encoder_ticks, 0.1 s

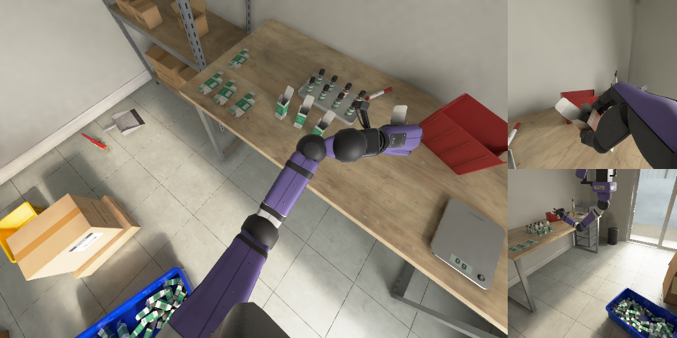R joints -6 38 87 54 -41 11, 727 -98 972, 75 -3 -66, 34 -84 42, 28, tips 15 24 122, 21 68 123, 4 68 122, -13 67 120, -27 63 108. Torso joints 135. Base. Camera 243 36 1392, 28 23 -93, 64 -76 0
1975,2485,3038,2664,1584,2176,28,15,24,122,21,68,123,4,68,122,-13,67,120,-27,63,108,135,0,0,2048

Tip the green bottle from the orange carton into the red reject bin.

2029,2567,3006,2700,1475,1931,13,15,34,119,21,62,122,4,66,122,-12,65,120,-27,63,108,135,0,0,2048
